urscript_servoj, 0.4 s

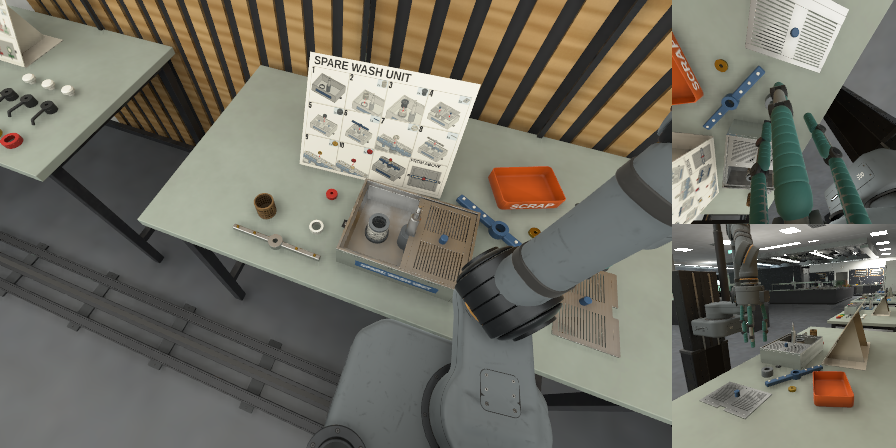R joints -8 50 7 126 -15 56 -27, 410 -157 992, -1 1 -100, -50 -87 -1, 68. Torso joints 763. Base. Camera 2 192 1579, 46 17 -87, 35 -94 0
servoj([-0.1327, 0.8777, 0.1297, 2.1908, -0.2550, 0.9719, -0.4799])
rq_move(119)
set_torso([0.763])
set_base([0.000, 0.000, 0.0000])

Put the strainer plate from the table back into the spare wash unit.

servoj([0.0113, 0.8820, 0.3818, 2.1070, -0.1983, 0.7593, -0.5626])
set_base([0.000, 0.000, -0.0002])
